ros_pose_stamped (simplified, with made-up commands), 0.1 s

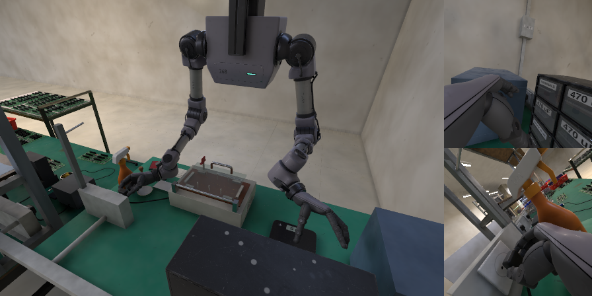R 449 -368 87, 98 0 -22, 1 -100 4, 29, tips 17 24 124, 22 69 125, 5 68 124, -12 43 56, -28 40 51. L 498 397 228, 75 23 -61, 0 -94 -35, 96, tips 15 12 123, 26 -105 124, 5 -106 125, -16 -106 122, -40 -102 103. Base. Camera 954 299 743, -79 -33 -51, -39 92 1
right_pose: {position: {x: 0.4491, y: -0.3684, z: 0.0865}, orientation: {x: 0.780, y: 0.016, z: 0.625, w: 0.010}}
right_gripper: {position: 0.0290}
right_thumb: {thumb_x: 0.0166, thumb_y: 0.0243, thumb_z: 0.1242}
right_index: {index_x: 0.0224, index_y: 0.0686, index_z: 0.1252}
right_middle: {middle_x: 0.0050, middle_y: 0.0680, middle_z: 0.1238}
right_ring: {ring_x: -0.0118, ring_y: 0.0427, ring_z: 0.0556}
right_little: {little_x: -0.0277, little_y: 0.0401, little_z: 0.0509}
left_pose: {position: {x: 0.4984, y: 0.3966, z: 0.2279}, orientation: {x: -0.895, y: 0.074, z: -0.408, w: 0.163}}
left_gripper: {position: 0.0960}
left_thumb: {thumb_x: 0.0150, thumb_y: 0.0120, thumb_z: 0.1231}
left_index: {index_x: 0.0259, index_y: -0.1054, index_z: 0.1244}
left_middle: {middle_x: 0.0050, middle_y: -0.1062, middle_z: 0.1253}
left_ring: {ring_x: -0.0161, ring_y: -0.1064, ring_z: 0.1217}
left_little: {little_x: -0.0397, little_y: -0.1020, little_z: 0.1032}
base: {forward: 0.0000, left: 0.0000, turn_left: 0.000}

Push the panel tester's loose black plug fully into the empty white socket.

right_pose: {position: {x: 0.4514, y: -0.3718, z: 0.0890}, orientation: {x: 0.778, y: 0.015, z: 0.628, w: 0.016}}
right_gripper: {position: 0.0144}
right_thumb: {thumb_x: 0.0212, thumb_y: 0.0735, thumb_z: 0.0992}
right_index: {index_x: 0.0204, index_y: 0.0410, index_z: 0.1142}
right_middle: {middle_x: 0.0050, middle_y: 0.0460, middle_z: 0.1147}
right_ring: {ring_x: -0.0117, ring_y: 0.0427, ring_z: 0.0555}
right_little: {little_x: -0.0273, little_y: 0.0394, little_z: 0.0514}
left_pose: {position: {x: 0.4993, y: 0.3956, z: 0.2280}, orientation: {x: -0.895, y: 0.074, z: -0.408, w: 0.163}}
base: {forward: -0.0002, left: 0.0000, turn_left: 0.000}
